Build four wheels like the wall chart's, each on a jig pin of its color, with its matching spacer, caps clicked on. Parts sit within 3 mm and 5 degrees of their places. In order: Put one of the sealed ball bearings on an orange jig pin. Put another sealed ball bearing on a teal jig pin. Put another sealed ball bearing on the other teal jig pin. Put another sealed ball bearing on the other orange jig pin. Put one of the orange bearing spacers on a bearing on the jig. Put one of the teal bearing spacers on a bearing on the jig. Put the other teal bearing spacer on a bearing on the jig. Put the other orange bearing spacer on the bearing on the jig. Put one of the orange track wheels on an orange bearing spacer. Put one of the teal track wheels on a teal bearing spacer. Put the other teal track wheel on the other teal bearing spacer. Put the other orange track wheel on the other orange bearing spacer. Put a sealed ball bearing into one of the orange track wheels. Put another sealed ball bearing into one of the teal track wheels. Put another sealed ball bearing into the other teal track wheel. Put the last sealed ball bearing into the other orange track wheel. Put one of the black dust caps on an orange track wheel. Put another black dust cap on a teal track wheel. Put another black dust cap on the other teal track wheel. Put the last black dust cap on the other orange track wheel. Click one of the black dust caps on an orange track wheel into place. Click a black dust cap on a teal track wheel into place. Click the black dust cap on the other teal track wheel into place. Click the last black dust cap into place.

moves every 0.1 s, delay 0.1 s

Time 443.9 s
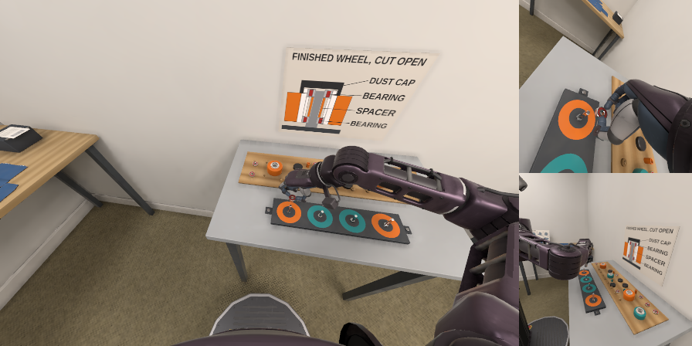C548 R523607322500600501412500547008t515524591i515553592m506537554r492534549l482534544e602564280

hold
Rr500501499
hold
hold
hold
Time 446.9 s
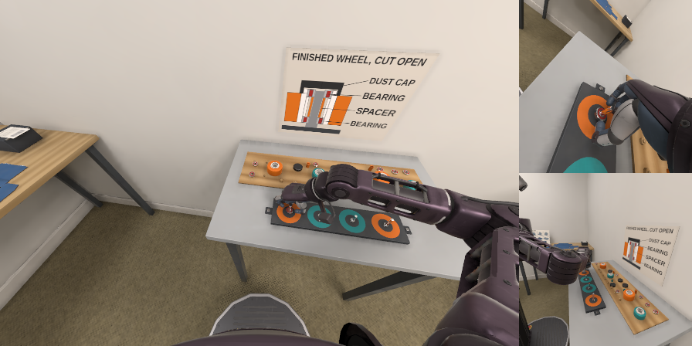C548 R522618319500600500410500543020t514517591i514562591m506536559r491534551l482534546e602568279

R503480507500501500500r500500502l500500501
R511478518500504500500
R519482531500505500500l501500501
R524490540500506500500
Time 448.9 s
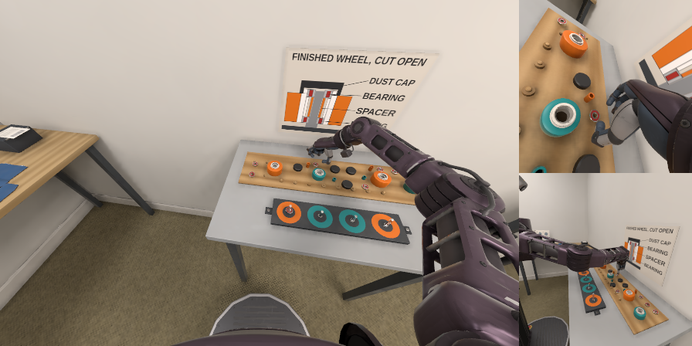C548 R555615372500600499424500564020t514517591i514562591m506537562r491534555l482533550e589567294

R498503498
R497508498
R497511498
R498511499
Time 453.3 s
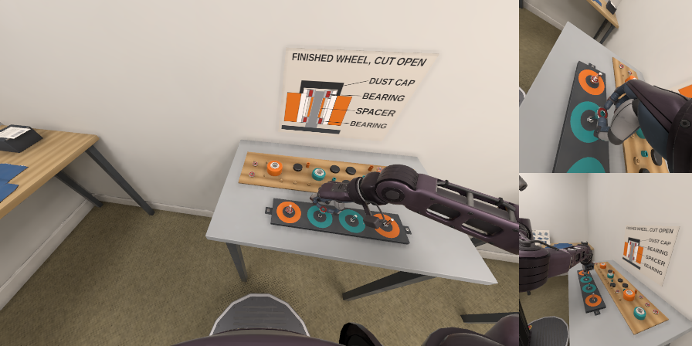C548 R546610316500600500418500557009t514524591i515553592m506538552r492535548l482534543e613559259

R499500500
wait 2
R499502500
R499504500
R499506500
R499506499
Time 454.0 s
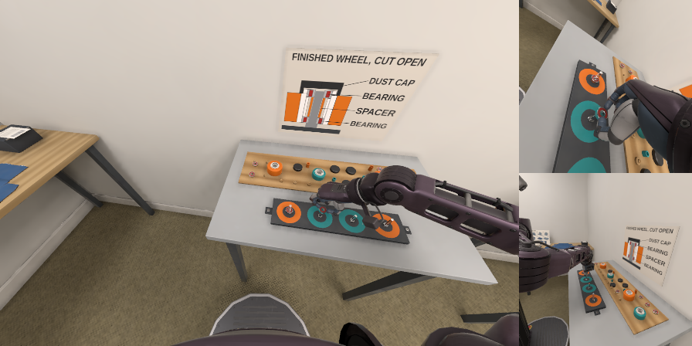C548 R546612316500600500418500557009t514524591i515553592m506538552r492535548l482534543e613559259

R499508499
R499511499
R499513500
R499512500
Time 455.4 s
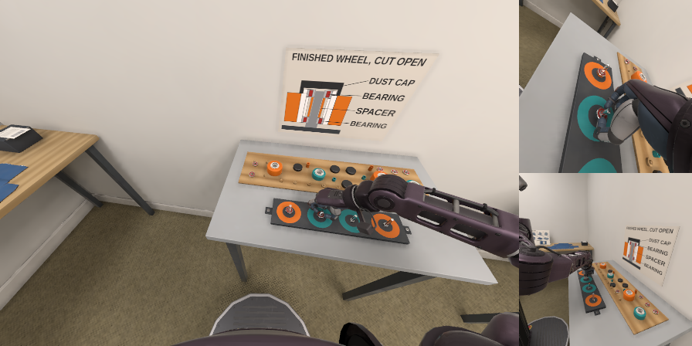C548 R546618316500600500418500557012t514521591i515555592m506538552r492535548l482534543e613561260

Rt500498499m500500506r500499505
Rm500500505l501499504
R499495500m500500505r500500502
R499487500r500500502l500500502
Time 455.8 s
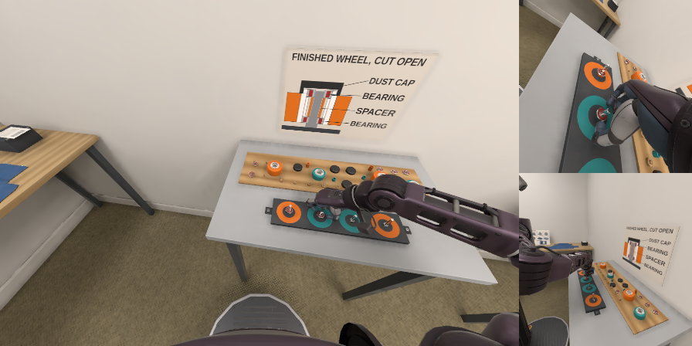C548 R546618316500600500418500557020t514516590i514561592m506537558r492533552l482533547e613561260

R508482505
R524483515501499500500r500500502l500500501
R538489524500498500500l500500501
R545495528500498500500
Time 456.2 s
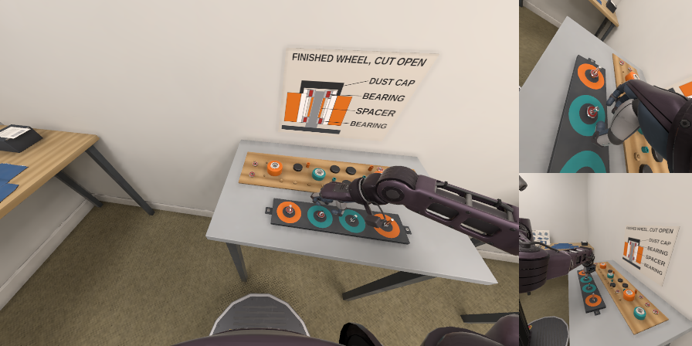C548 R550612319500600500418500557020t514516590i514561592m506537562r492533554l482533549e614559258

R546499529500498500500
R546500529500498499500e498499508
R546499529500497499500
R546499529501497499500
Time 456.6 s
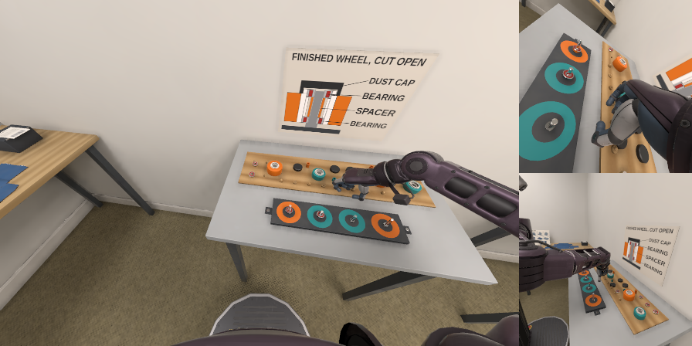C548 R569611330499600499416500554020t514517590i514561592m506537562r492533555l482533550e613558259

R544502527
R541507525500498499500
R531510520500498499500
R517511511
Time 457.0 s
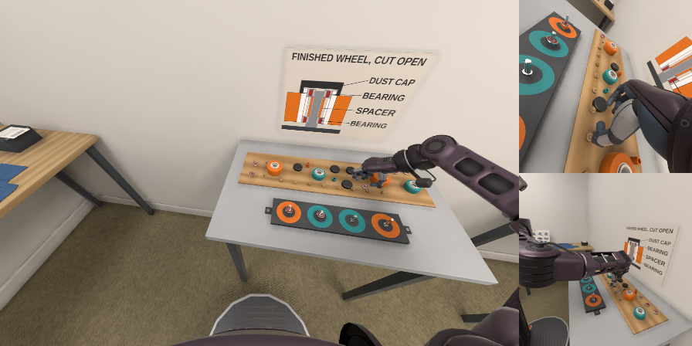C548 R587612342499600500414499552020t514517590i514561592m506537562r492533555l482533550e610560267

R506508503
R500504500
hold
hold
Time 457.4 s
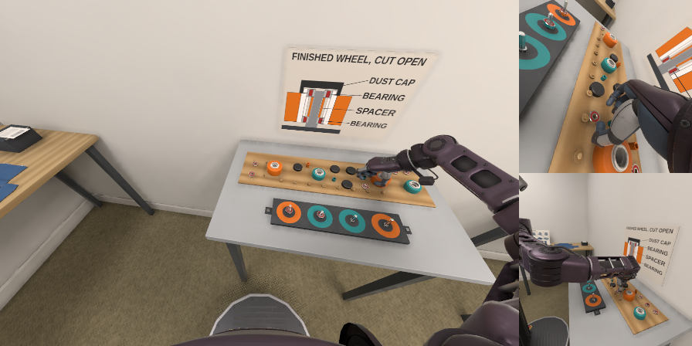C548 R592615345500600500414500551020t514517590i514561592m506537562r492533555l482533550e608562271

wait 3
R499499499
hold
R499498499
hold
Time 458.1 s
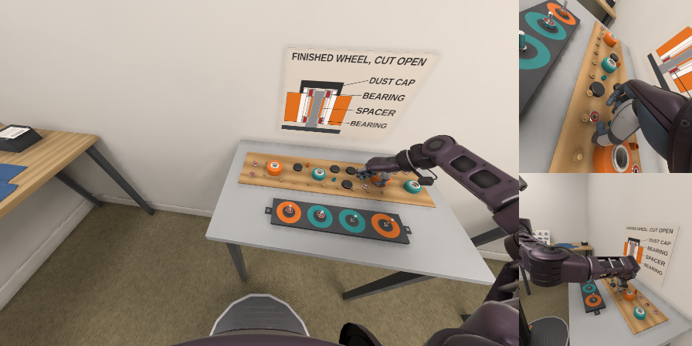C548 R592615345500600500414500551020t514517590i514561592m506537562r492533555l482533550e608562270

R499499499
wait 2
R499504499
R499508499
R499512499
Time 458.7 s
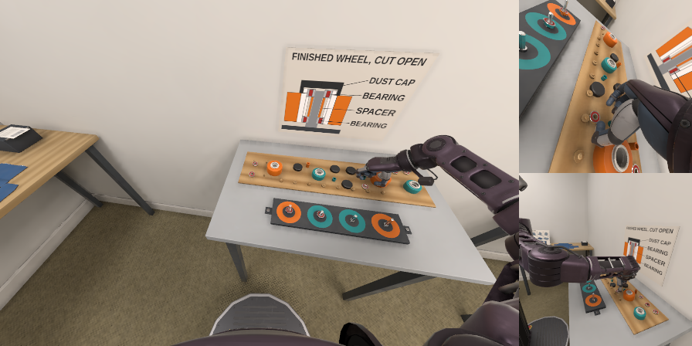C548 R592616345500600500414500551020t514517590i514561592m506537562r492533555l482533550e608562270

R499512499
R499509499
R499506499
hold
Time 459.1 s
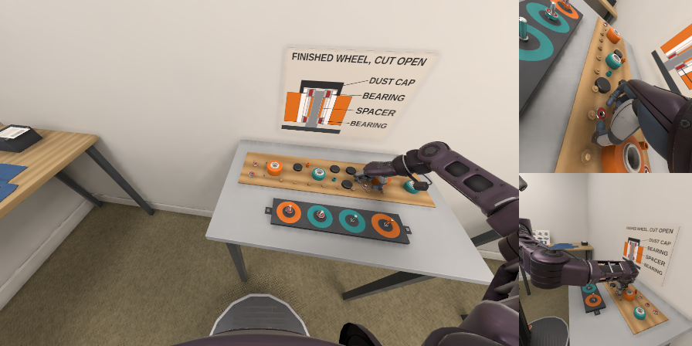C548 R592620344500600500414500551020t514517590i514561592m506537562r492533555l482533550e608564271

hold
hold
Rt500505500i500494499
hold
Ri501495500
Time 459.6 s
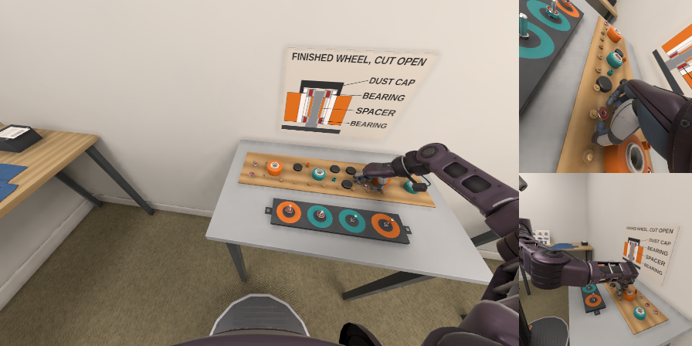C548 R592621344500600500414500551018t514517590i514560592m506537562r492533555l482533550e608565271

Rt500502500i500495500
Rt500502500i500495500
Rt501502500i501495500
Ri500499500
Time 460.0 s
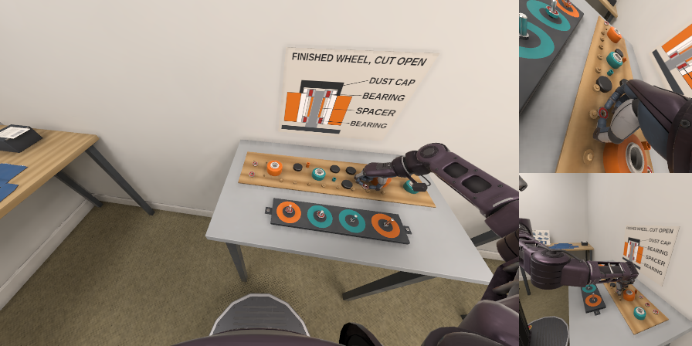C548 R592621345500600500414500551010t514522590i515553592m506537562r492533555l482533550e608565271

Rt500501499i500498499
Rt500503499i501496498m500500497r500500498l501501498
hold
R499496500t500504499i501495498r500500497
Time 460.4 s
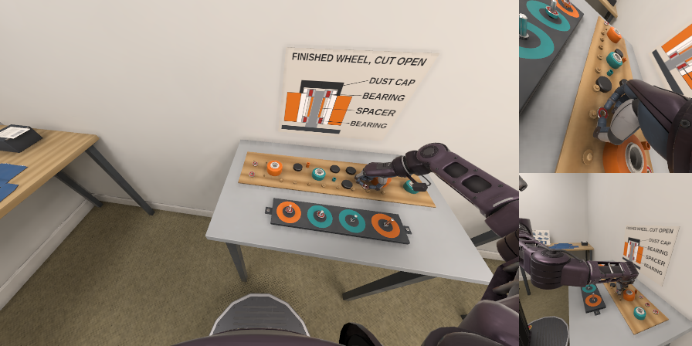C548 R592621345500600500414500551009t514523590i515552592m506537561r492533554l482533549e608565271

R499488500m500500497l500500498
R494478494500501500500t500504498r500500498
R487470482500502500500i501494498m500500497r500500498l500500498
R479471471500503500500
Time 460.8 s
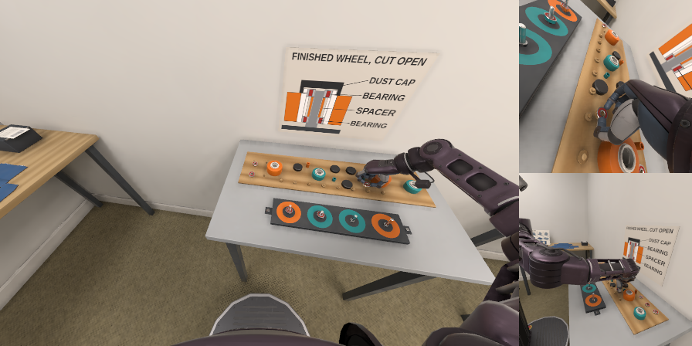C548 R591617344500600500414500551009t514523591i515552592m506537557r492533552l482533547e609563269

R473480462t500504498m500500498r500500498l500501498
R469490457500502500500
R467496455500502500500i501494497m500500498r500501498l500501498
R468500457500503501500
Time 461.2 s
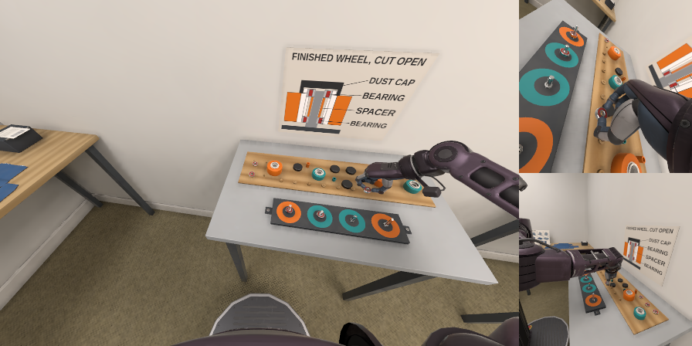C548 R582608330501600500416501554009t514524591i515552592m506537555r492533549l482534544e614556255

R470502459
R476504468499502501500
R485505482m500501499r499501499
R493505492
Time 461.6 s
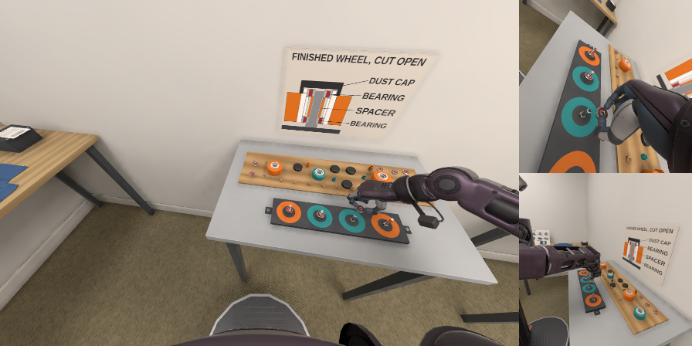C548 R571609314501600501418500557008t514524591i515552592m506537553r492534548l482535543e617552244

hold
hold
hold
hold
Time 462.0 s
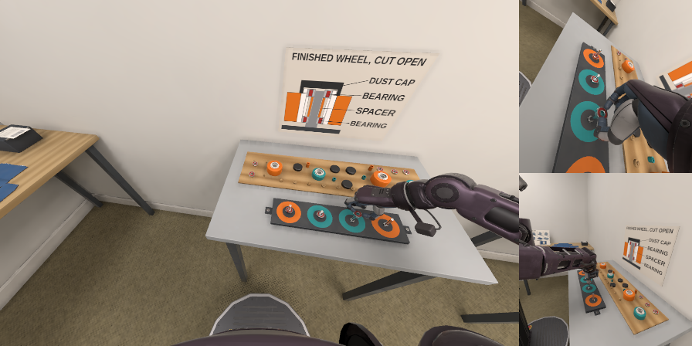C548 R569610312500600500418500557009t514524591i515552592m506538553r491535547l482535543e617551243

hold
hold
hold
R499501501
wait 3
R498502500
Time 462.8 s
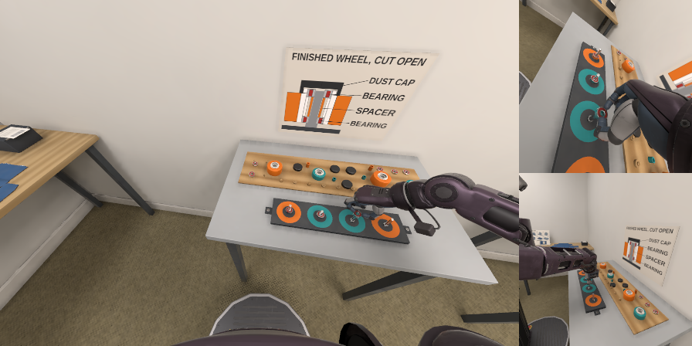C548 R569610312500600500418500557009t514524591i515552592m506538553r491535547l482535543e617552243

R498504500
R499505500
R499506500
R499509500
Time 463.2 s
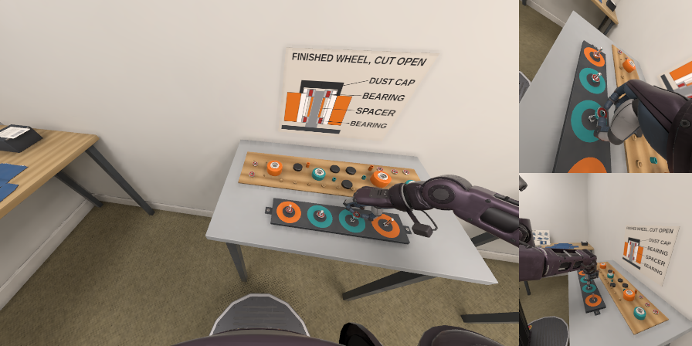C548 R569612313500600500418500557009t514524591i515552592m506538553r491535547l482535543e617552243

R499512500
R499513500
R499511500
R499507500
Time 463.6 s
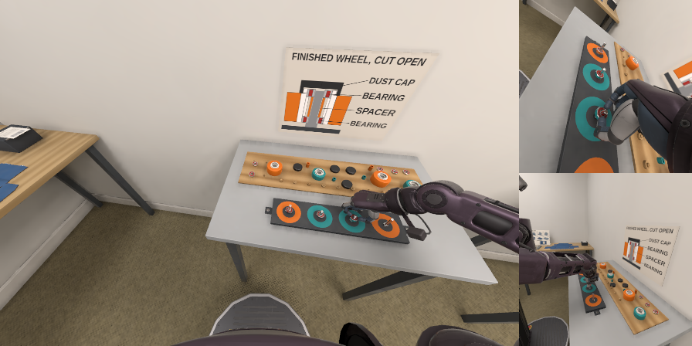C548 R569617312500600500418500557009t514524591i515552592m506538553r491535547l482535543e617553244

hold
hold
hold
Rt500502499i500497498r500501500
Rt500501500i500499500r500500499
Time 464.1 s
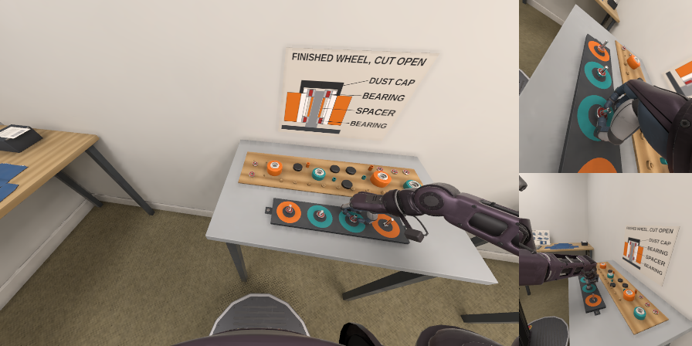C548 R569618312500600500418500557009t514524591i515552592m506538553r491535547l482535543e617553245

Rt500498500i500502500r500499500
Rt500495501i500505500r500499500
Rt499492500i499510500m500499502r500500501l500500501
Rt499495500m500500505r500499503l501498502
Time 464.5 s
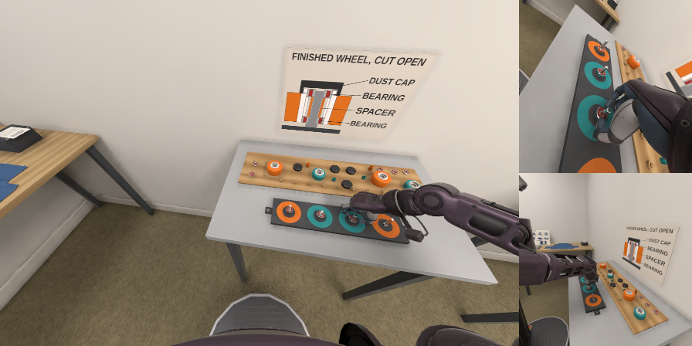C548 R569618312500600500418500557014t514520591i515556592m506538553r491534547l482535543e617553245

Rt499498499i499504499m500500505r500499506l500498504
Rt500500499m500500505l500499503
R499495500500501500500m499499504
R499487500500502500500m499499504r500500502l501500501
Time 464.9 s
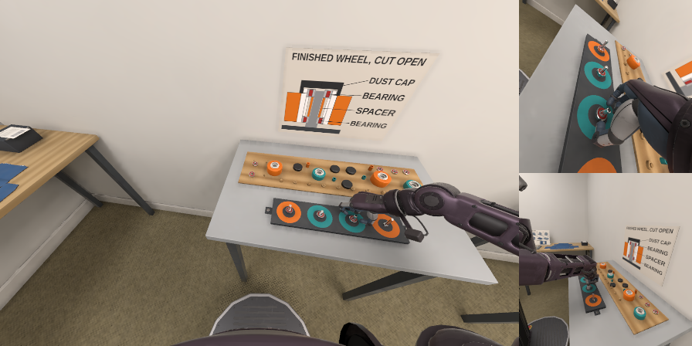C548 R569618312500600500418500557020t513517590i514562591m506537559r491533553l482533547e617553245

R506482506500506500500l501500501
R520484518500512500500r500500502l500500501
R533489529500517500500l500500501
R539495534500520500500l500500501
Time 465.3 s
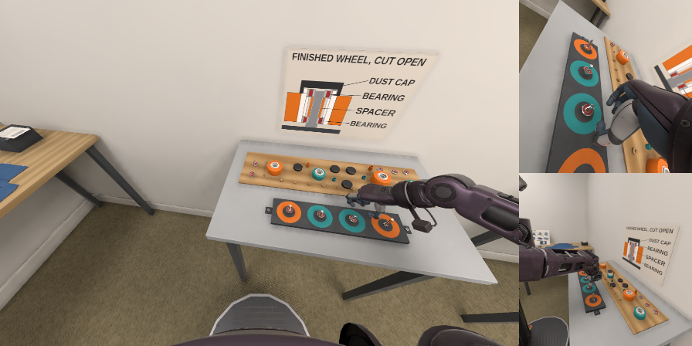C548 R575612317500600500425500567020t514517590i514562591m505537562r492533555l482533548e617552243

R541498536500520500500l500500501
R541499535500520499500l500500501
R541500535500520499500
R541500535501520499500e497505521
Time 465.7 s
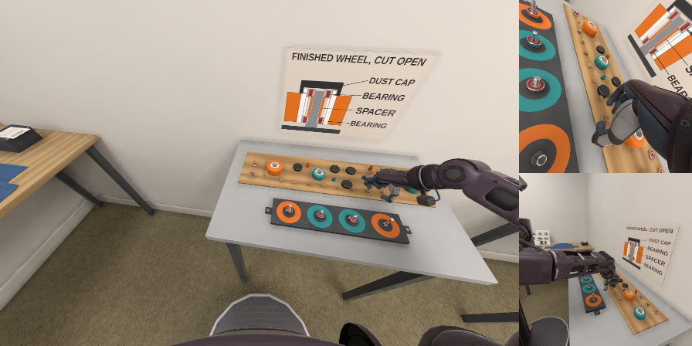C548 R592611332499600499447500585020t514517590i514562591m505537562r492533555l482533549e616554248

R542500536501520499500e495504524
R543499536501520499500
R541500535500520499500
R541500535500520499500
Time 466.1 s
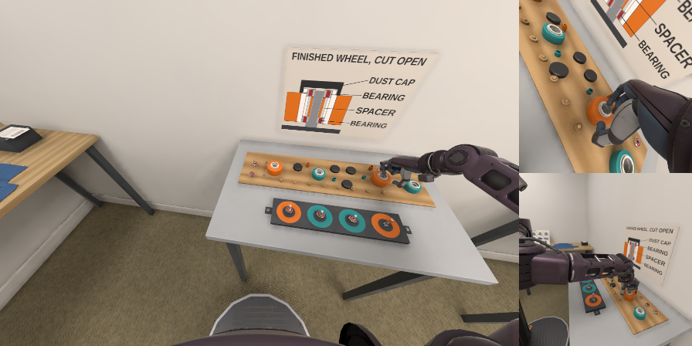C548 R609611346499600500473500596020t514517590i514562591m505537562r492533555l482533549e614556258

R539502534501520499500
R537507532501520499500
R528510524500517498500
R515511513500512498500
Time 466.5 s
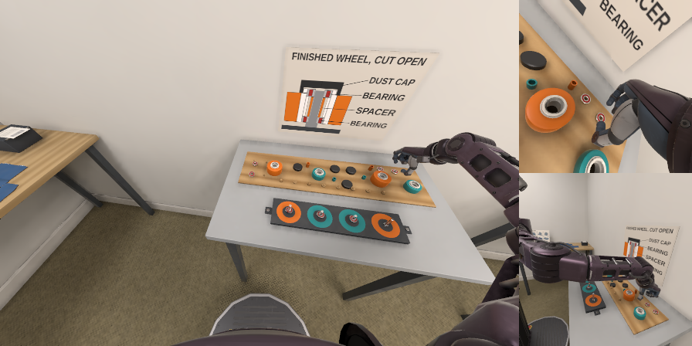C548 R625612360498600500500500600020t514517590i514562591m505537562r492533555l482533549e608560272

R505507504501507498500
R500503500
hold
hold
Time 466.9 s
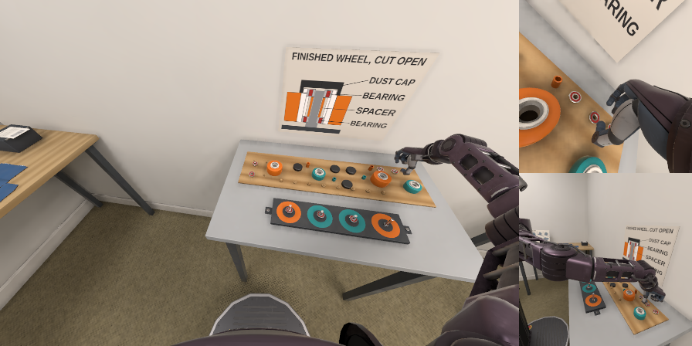C548 R628615362500600500509500600020t514517590i514562591m505537562r492533555l482533549e605562277

R499500500500500500500
hold
hold
hold
